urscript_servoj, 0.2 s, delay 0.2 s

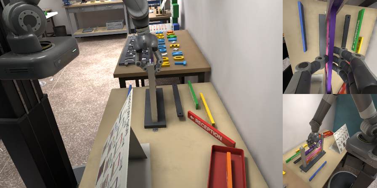R joints -50 32 -18 124 12 23 6, 454 251 216, 12 1 -99, 98 13 12, 6, tips 0 -14 174, 30 14 178, 0 14 177, -30 15 177. Torso joints 893. Base. Camera 607 -716 623, -19 86 -48, 98 17 -9
servoj([-0.8770, 0.5653, -0.3098, 2.1614, 0.2156, 0.3959, 0.1015])
rq_move(246)
set_thumb([0.000, -0.014, 0.174])
set_index([0.030, 0.014, 0.178])
set_middle([0.000, 0.014, 0.177])
set_ring([-0.030, 0.015, 0.177])
set_torso([0.893])
set_base([0.000, 0.000, 0.0000])

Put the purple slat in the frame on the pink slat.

servoj([-0.7860, 0.6985, -0.2069, 2.1441, 0.3044, 0.2390, 0.0929])
rq_move(255)
set_thumb([0.000, 0.010, 0.162])
set_index([0.030, -0.001, 0.171])
set_middle([0.000, 0.000, 0.171])
set_ring([-0.030, 0.001, 0.171])
